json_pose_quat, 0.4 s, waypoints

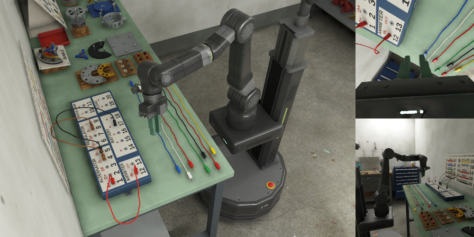R 562 153 158, 13 37 -92, -83 -47 -30, 19. Base. Camera 826 958 1146, -27 -62 -74, -91 42 -1
{"arm": {"position": [0.562, 0.153, 0.158], "rotation": [0.196, -0.855, 0.478, 0.034], "gripper": 0.019}, "base": [0.000, 0.000, 0.000]}

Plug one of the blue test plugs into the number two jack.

{"arm": {"position": [0.524, 0.177, 0.138], "rotation": [0.246, -0.743, 0.596, 0.178]}}
